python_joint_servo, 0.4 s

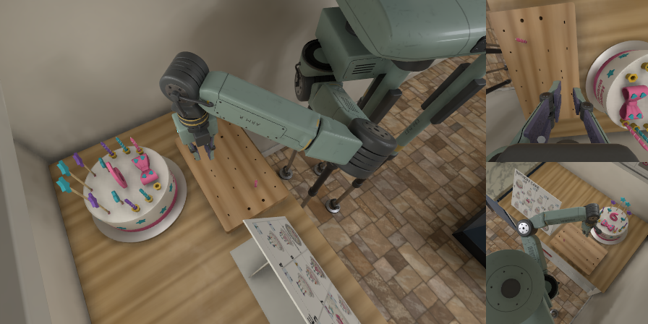R joints -87 112 67 106 63 104 48, 599 202 1035, 1 1 -100, 96 27 1, 21. Torso joints 610. Base. Camera 553 539 1591, -9 -46 -88, -99 16 1
arm.servo_j([-1.524, 1.952, 1.168, 1.848, 1.093, 1.815, 0.832])
arm.gripper.move(0.021)
torso.move(0.610)
base.move(0.000, 0.000, 0.000)

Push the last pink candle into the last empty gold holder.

arm.servo_j([-1.810, 1.867, 1.116, 2.066, 1.086, 1.807, 0.819])
